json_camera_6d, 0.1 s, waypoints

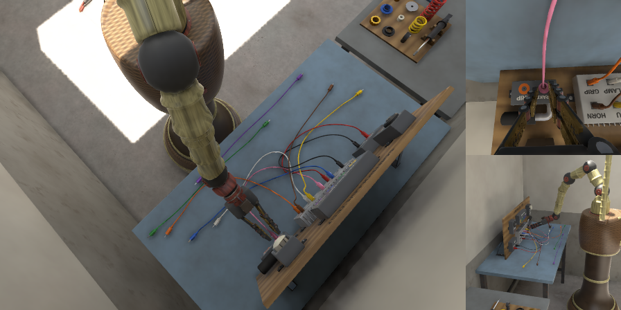R 124 257 918, 65 71 27, 70 -70 17, 24. Base. Camera 1046, -4 -27 -96
{"arm": {"position": [0.124, 0.257, 0.918], "rotation": [-0.309, -0.082, 0.948, 0.696, -0.699, 0.166], "gripper": 0.024}, "base": [0.000, 0.000, 0.000]}

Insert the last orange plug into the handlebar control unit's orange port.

{"arm": {"position": [0.121, 0.254, 0.918], "rotation": [-0.311, -0.086, 0.947, 0.698, -0.697, 0.166], "gripper": 0.024}, "base": [0.000, 0.000, 0.000]}
